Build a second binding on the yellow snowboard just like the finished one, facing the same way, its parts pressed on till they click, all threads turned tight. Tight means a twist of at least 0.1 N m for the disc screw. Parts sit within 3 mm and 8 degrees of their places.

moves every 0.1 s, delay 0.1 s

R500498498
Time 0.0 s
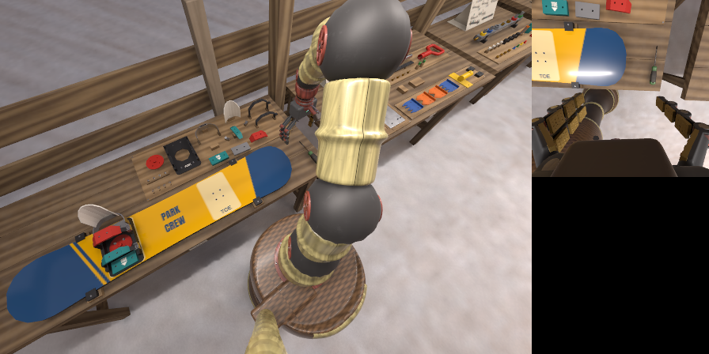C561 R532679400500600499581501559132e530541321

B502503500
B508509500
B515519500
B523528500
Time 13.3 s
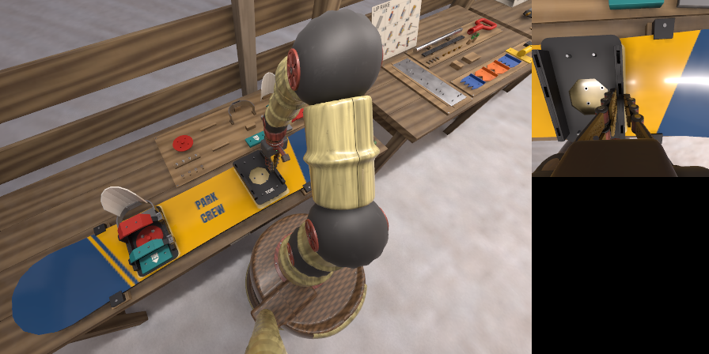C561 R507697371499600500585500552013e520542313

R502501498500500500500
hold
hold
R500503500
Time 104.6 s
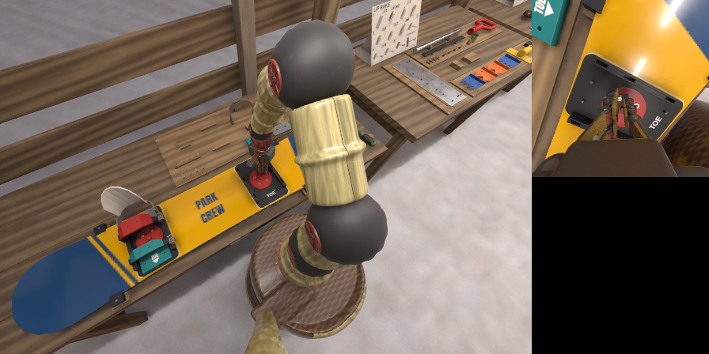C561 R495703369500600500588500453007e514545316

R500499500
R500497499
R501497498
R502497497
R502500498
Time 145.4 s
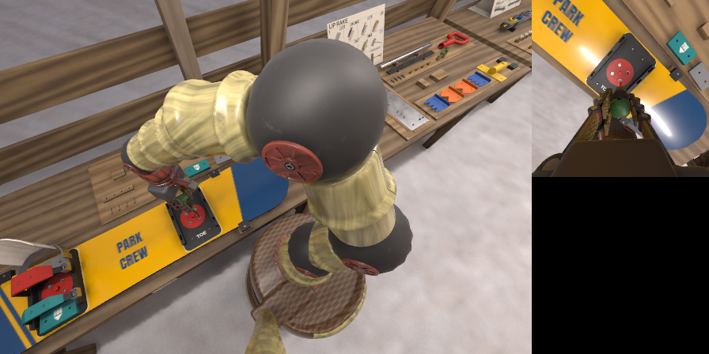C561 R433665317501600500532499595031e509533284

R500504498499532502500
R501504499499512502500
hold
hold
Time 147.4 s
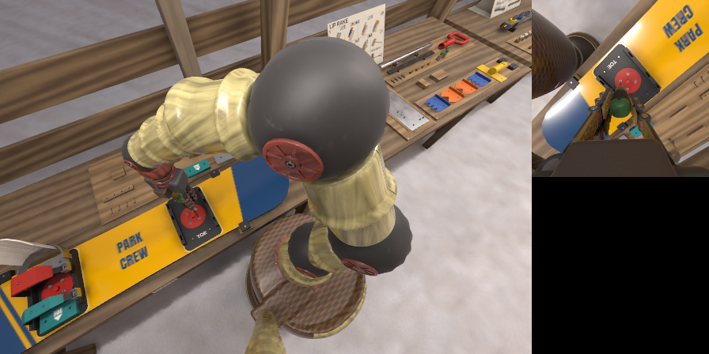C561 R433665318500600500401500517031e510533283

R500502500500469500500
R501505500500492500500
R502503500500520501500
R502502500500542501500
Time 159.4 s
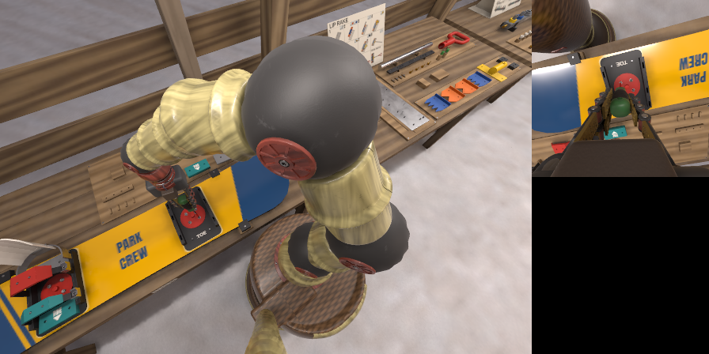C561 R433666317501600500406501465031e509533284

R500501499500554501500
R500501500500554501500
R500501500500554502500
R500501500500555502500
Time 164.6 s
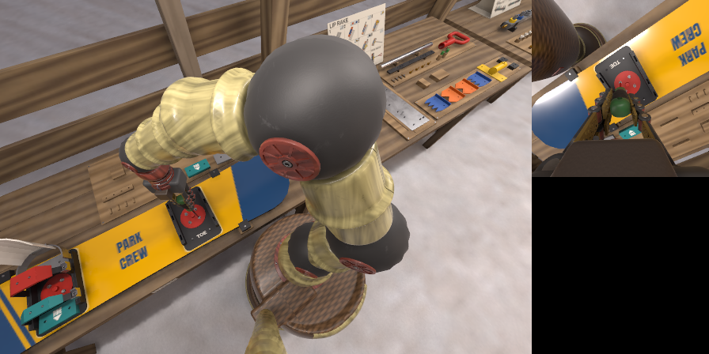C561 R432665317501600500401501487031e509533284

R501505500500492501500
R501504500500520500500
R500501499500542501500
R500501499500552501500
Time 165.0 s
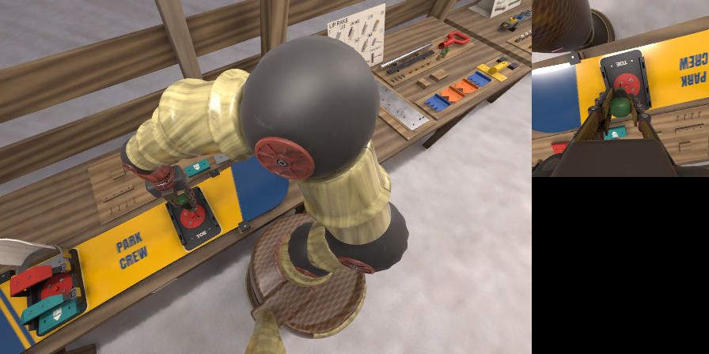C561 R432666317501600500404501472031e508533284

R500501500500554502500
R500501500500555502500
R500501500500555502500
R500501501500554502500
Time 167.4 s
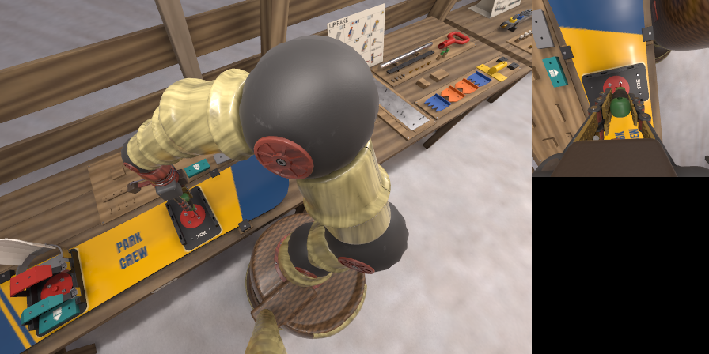C561 R433666318501600500536500407031e508533284

hold
R502498499
R502494499501497502500
R502494500501479501500
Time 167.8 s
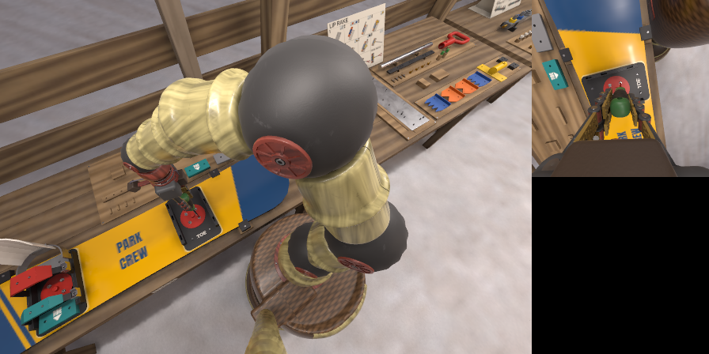C561 R433666317501600500534499406031e508533284

R501495501500459501500
R501498501500449500500
R501498501500447500500
R501498500500446500500
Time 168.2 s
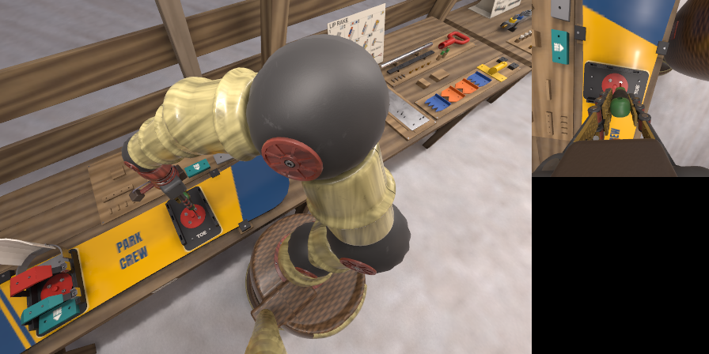C561 R433665318500600500576500435031e510533284

R501498500500447500500
R501498500501447500500
R500498500501447500500
R500498500500447499500
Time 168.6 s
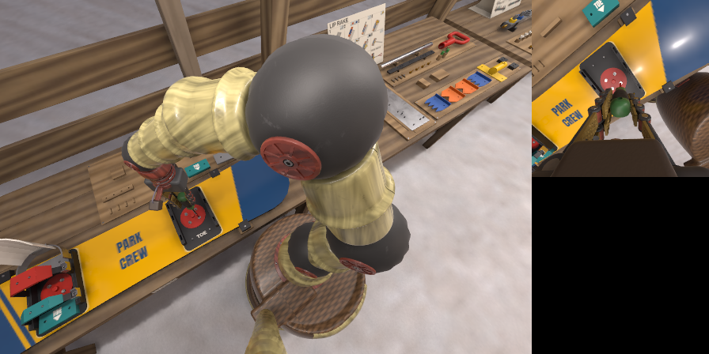C561 R432665318500600500600500508031e510533284

R501498500500446499500
R501499499500446500500
R501499499500447500500
R501498499500447500500
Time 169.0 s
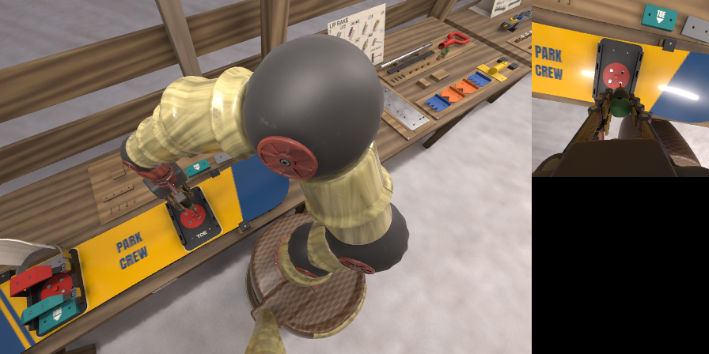C561 R432665318500600500563500577031e509533284

R501498499500447500500
R501498499501447500500
R501498499501447500500
R502498498500446500500
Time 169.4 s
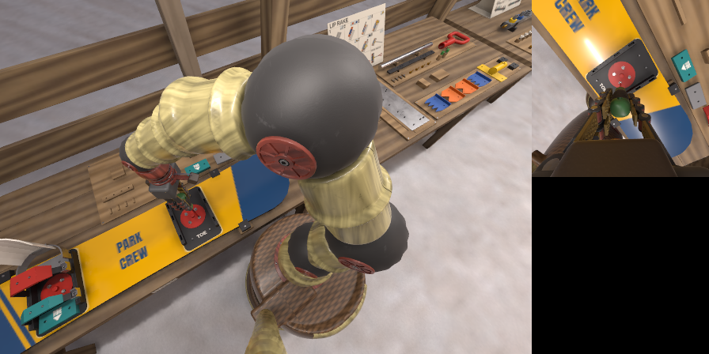C561 R432665317500600500489500599031e509533284

R502498498500446500500
R502498499500447500500
R502498499500447500500
R502499499500447500500
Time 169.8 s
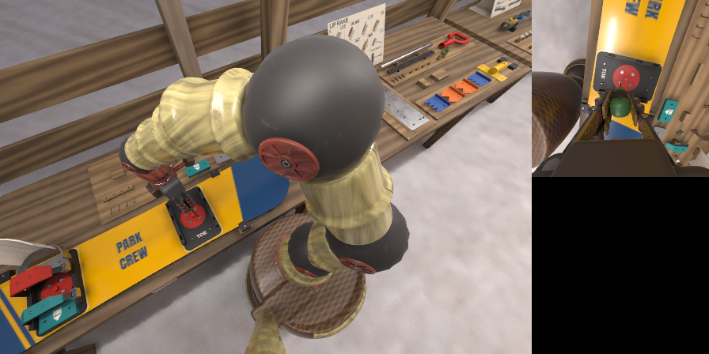C561 R432665317500600500421500562031e509533284

R502499499500447500500
R503498500500447500500
R503498500500450500500
R502502500500468501500
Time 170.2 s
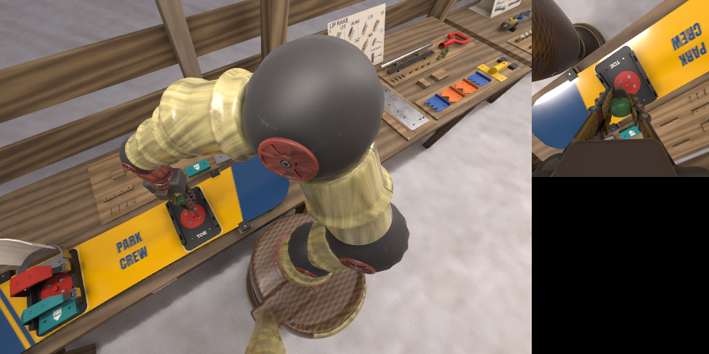C561 R432665317501600500401501487031e509533284

R501505500500492501500
R501504500500522500500
R499501500500545501500
R500501500500556501500
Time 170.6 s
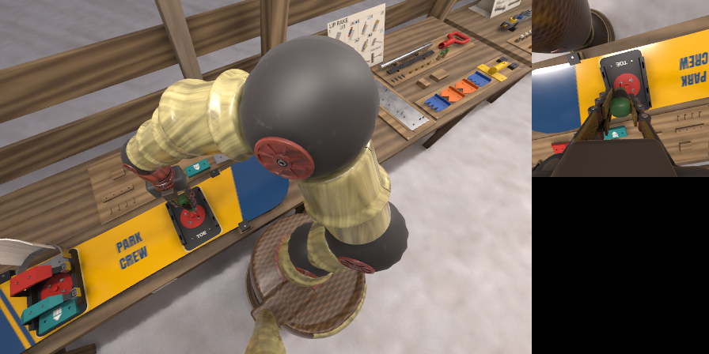C561 R432666317501600500404501473031e508533284

R500501500500558502500
R500501500500558502500
R500501500500558502500
R500501501500558502500
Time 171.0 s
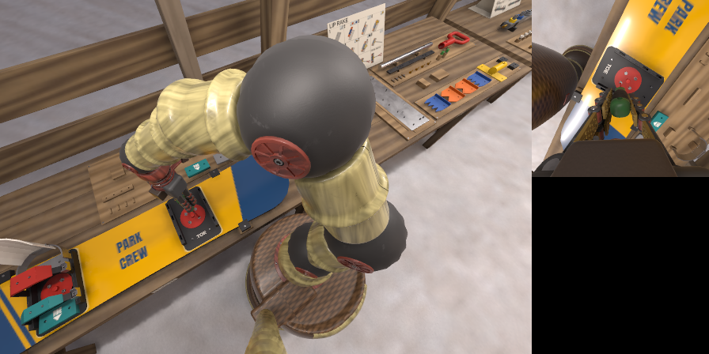C561 R432666317501600500410501544031e507533284

R500501501500558502500
R501501501501559502500
R501501501501559502500
R501502501501559502500
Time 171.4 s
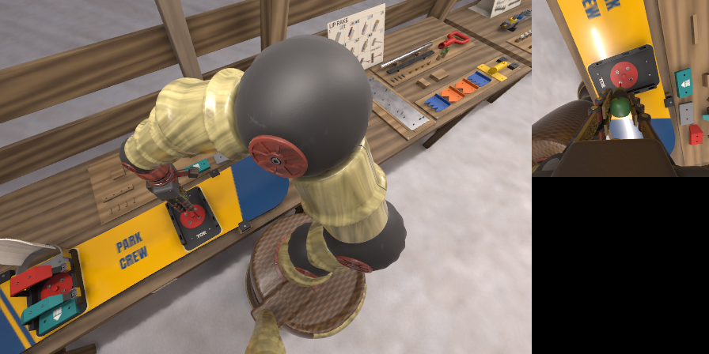C561 R432666317501600499483501599031e507533285

R501502501501560502500
R502502501500561501500
R503502501500561501500
R503502500500561501500
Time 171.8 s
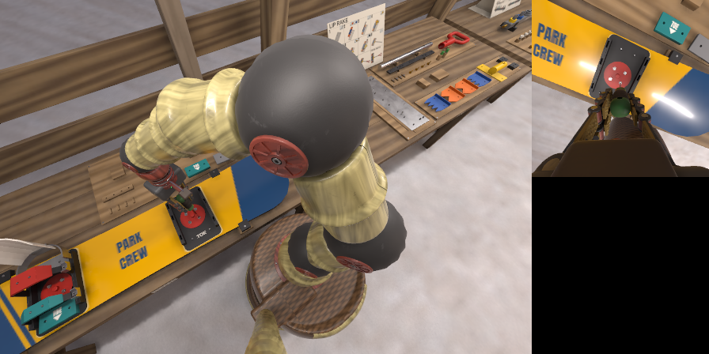C561 R431666318501600500562500579031e507533285

R503502500501562501500
R503502499500562501500
R503502499500563502500
R503502499500563502500
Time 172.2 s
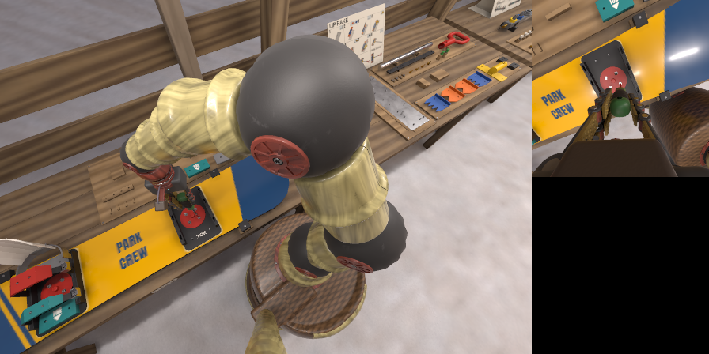C561 R432666318501600500600499507031e507533284

R503502499499560501500
R502502499499541501500
R502502499499520501490
R503501499500509501490
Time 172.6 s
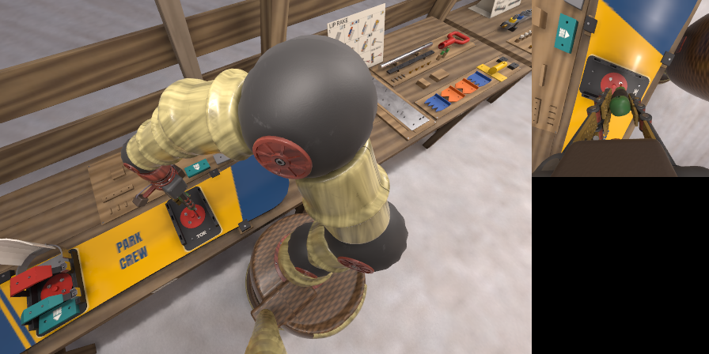C561 R432666318501600501581500441033e508533284

R502501499500506501490
hold
R502501500
hold
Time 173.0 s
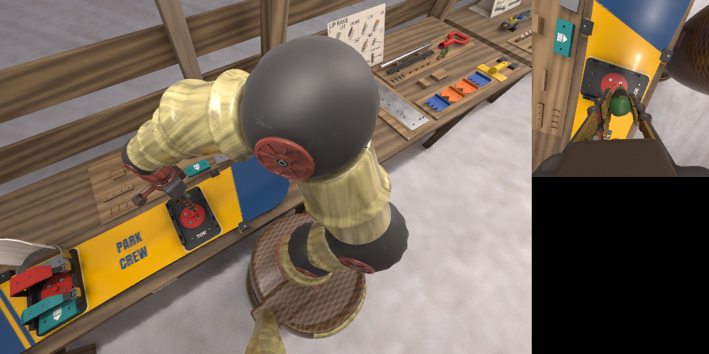C561 R432666318501600501579500438032e508533284

hold
hold
R502500500499501501500
R502499500499499501500
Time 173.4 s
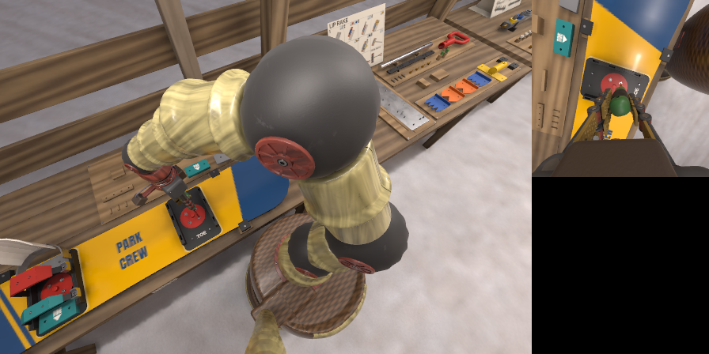C561 R432666318500600501579500438032e508533284

R501494499500499500500
R501490499500497500500
R502491500500488501500
R502496501500476501500
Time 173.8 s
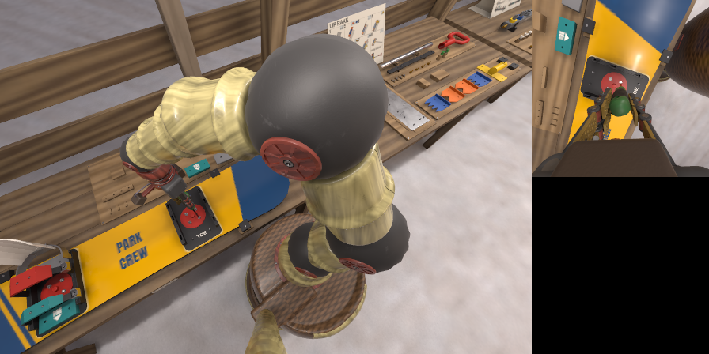C561 R433664317500600500582500442032e510532284

R500498502500463500500
R497498503500452499500
R497498504500448500500
R498499504500447500500
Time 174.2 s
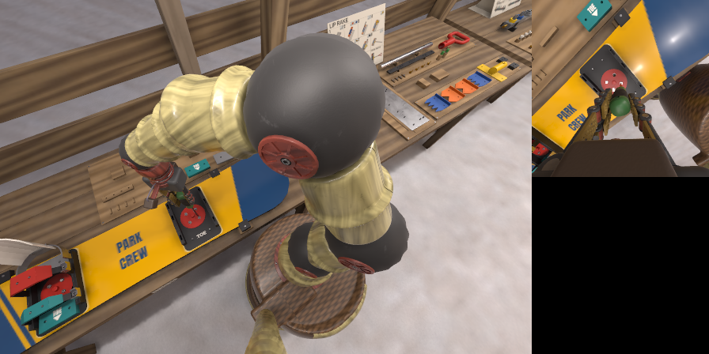C561 R432664318500600500599500488032e509532284

R499499504501447500500
R498498504501446500500
R498498503500446500500
R498498503500447500500
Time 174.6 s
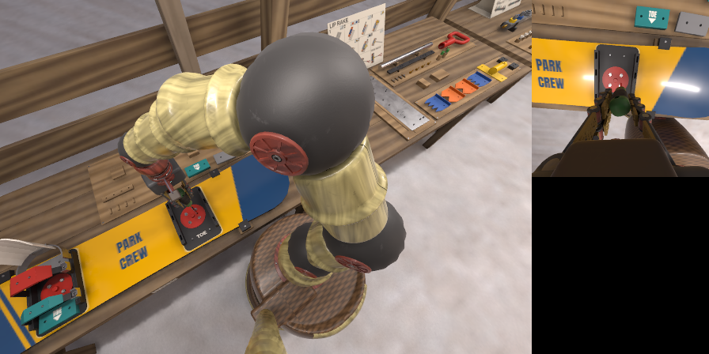C561 R430664320500600500571500570032e508533285

R498499503501447500500
R499499503501446500500
R499499503500446500500
R499498504500447500500
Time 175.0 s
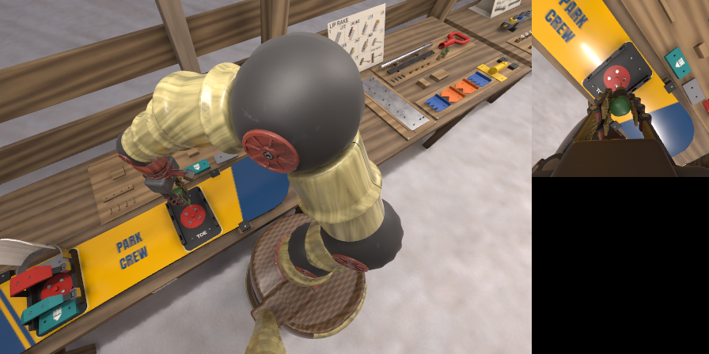C561 R429664321500600500509500600032e506533286

R499498504500447500500
R500498503501447500500
R500498503501447500500
R500498504500446500500
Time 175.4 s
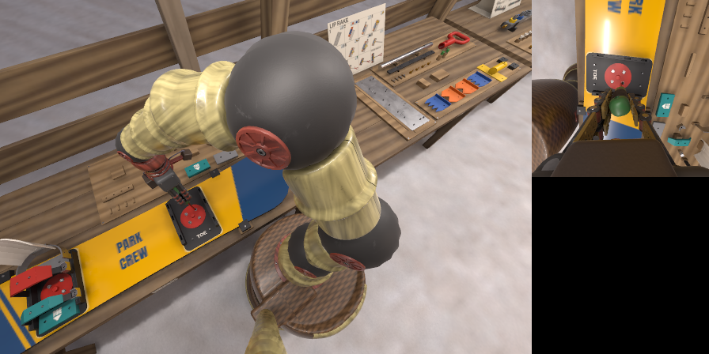C561 R428664323500600500428500570032e505534286

R499498504500446500500
R500499504500447500500
R501499502500447500500
R502499501500450500500
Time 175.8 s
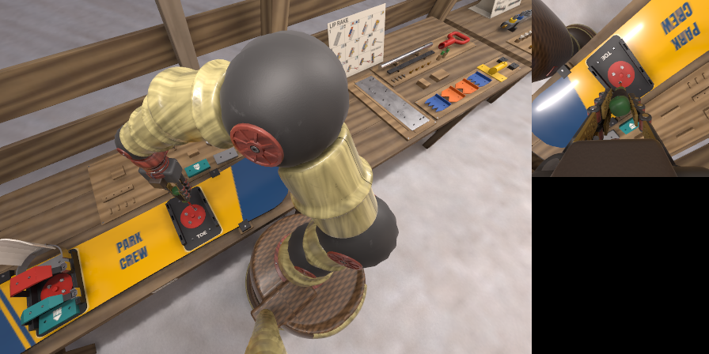C561 R427665325500600500400500497032e504534287

R502498500501468500500
hold
hold
hold
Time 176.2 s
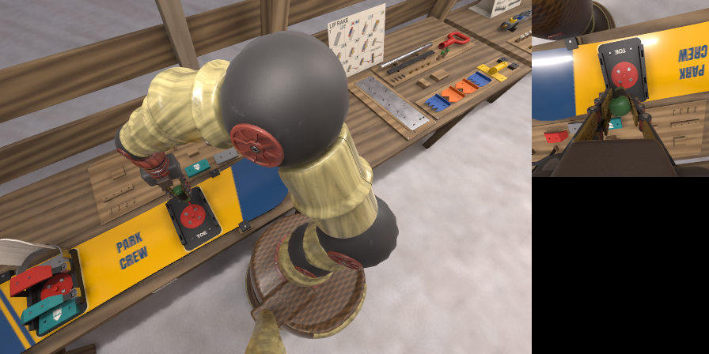C561 R427665325500600500408501460032e504534287

hold
hold
R503498500499499500500
R504498501
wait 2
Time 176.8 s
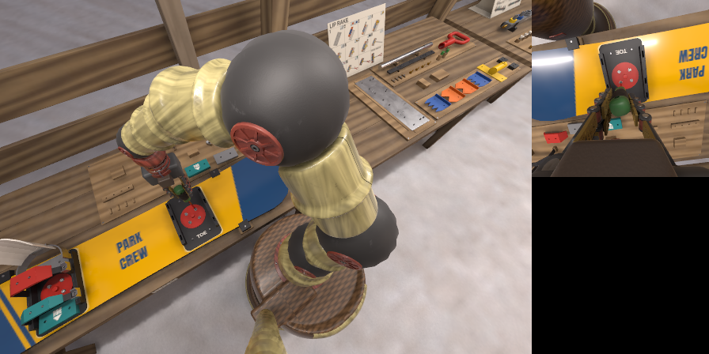C561 R428665326501600499409500459032e504534288

hold
R501500498501500501500
R502502497
R502505498
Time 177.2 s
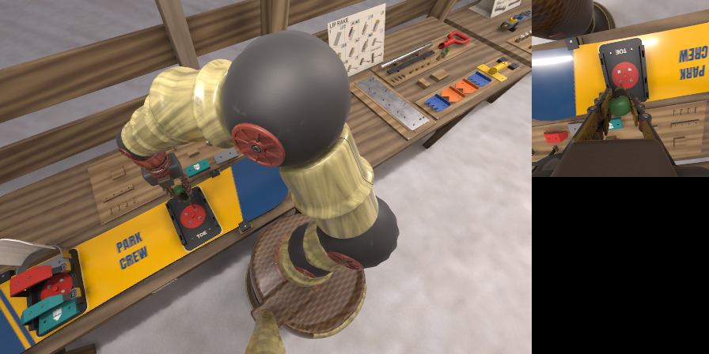C561 R428665325500600501409501460032e504534287

R501508499499504500500
R500509499499523500500
R500509499499542501500
R500509499499551502500
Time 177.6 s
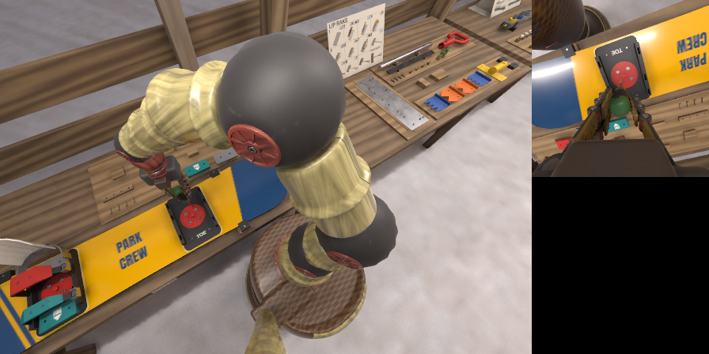C561 R427665325501600501402501481032e502534288

R500509499499554502500
R499509500499554502500
R499509501500554502500
R500509501500554502500
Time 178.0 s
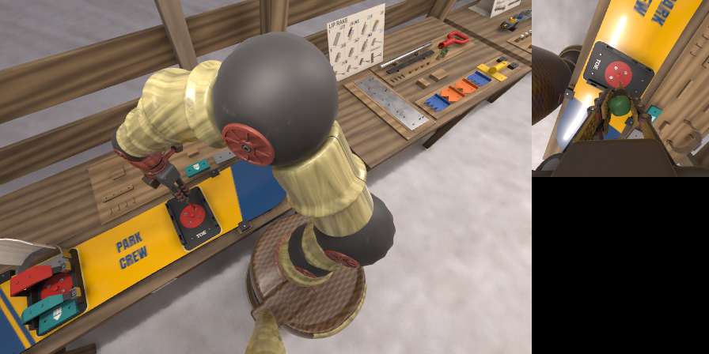C561 R426665325502600500412501548032e501534289

R501509501501554502500
R502509502501554502500
R502509502501554502500
R503509502501554501500
